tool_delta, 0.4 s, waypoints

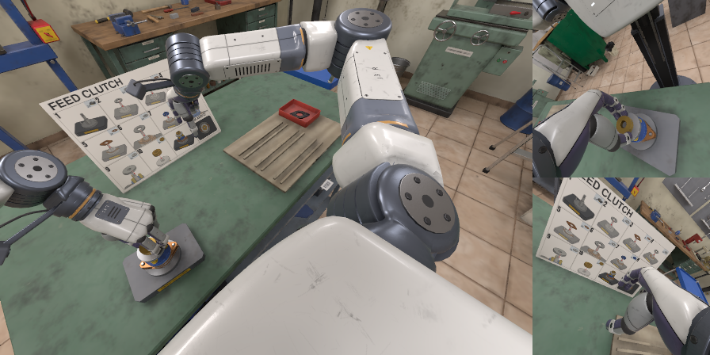R -222 356 473, 0 100 0, -62 0 79, 69, tips 15 5 124, 24 89 126, 6 89 125, -10 40 66, -22 39 60. L -259 436 158, -1 100 0, -99 -1 14, 29, tips 15 -23 125, 24 -67 126, 6 -67 125, -10 -43 56, -22 -42 50. Base. Camera 549, 0 78 62, 100 0 0

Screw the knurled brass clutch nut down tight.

R500500500500500500501t500499500i500501500m500501500r500500500l501500499 L500500501501501439510t500506500i500495500m500494500r500500500l501501500 B500500500
